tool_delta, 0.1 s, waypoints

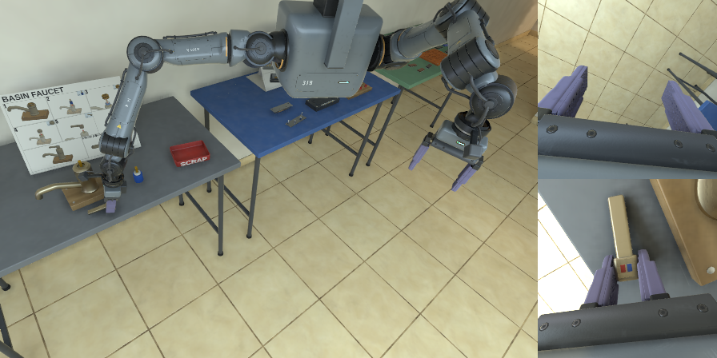R -472 973 759, -25 96 -9, -35 0 94, 28. L 448 499 548, -8 100 -2, -85 -6 52, 94. Base. Camera 993, 8 71 70, 99 -11 0

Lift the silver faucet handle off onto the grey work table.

R500500500500500500512 L500500500
